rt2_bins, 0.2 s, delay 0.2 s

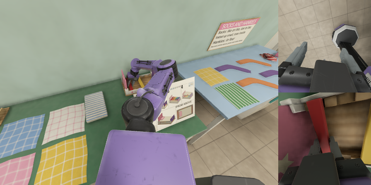R 182 -737 53, 29 11 -95, -88 -36 -31, 29. L 271 472 351, 0 0 -100, 0 -100 0, 94. Base. Head -86 48. Camera 55 -78 688, 5 -67 -74, -100 -7 0

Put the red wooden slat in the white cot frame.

0 128 128 126 128 128 128 182 128 128 128 128 128 128 0 128 128 128 128 128
